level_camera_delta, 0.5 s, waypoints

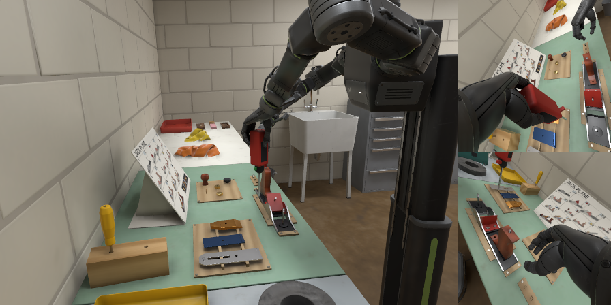R 133 339 1222, 12 98 -16, -82 1 -57, 22, tips 13 22 104, 20 56 105, 5 56 105, -8 34 56, -18 33 50. L 84 218 894, 2 100 2, 73 0 -68, 35, tips 6 -15 104, 19 -61 105, 6 -63 105, -10 -62 102, -24 -58 92. Base. Camera 1357, -1 27 96, 100 3 0

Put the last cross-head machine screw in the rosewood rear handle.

R475561580507454511497t500501500i499499500m500499500r500500500 L500499500500500500485t508457481i498524491m498515495r500506499l500500500 B500500500
